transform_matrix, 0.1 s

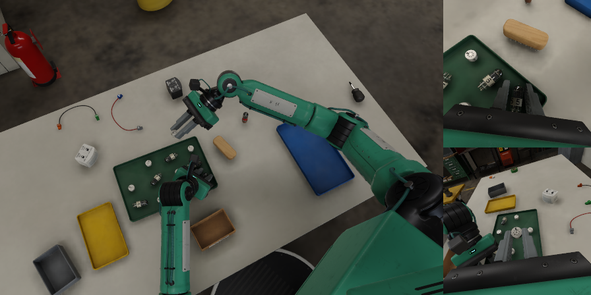R 643 -145 174, 20 86 -47, 96 -27 -11, 18. L 528 -137 20, 9 -63 -77, -99 -14 0, 28. Camera 276 107 1067, 24 -31 -92, -74 -67 3
right matrix: 0.219 0.956 0.196 0.643 0.427 -0.274 0.862 -0.145 0.877 -0.105 -0.468 0.174; gripper: 0.018
left matrix: 0.107 -0.990 0.089 0.528 -0.761 -0.139 -0.634 -0.137 0.640 0.000 -0.768 0.020; gripper: 0.028

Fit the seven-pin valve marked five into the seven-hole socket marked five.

right matrix: 0.219 0.956 0.196 0.643 0.427 -0.274 0.862 -0.145 0.877 -0.105 -0.469 0.174; gripper: 0.000
left matrix: 0.101 -0.992 0.082 0.527 -0.762 -0.130 -0.634 -0.136 0.639 0.001 -0.769 0.021; gripper: 0.025
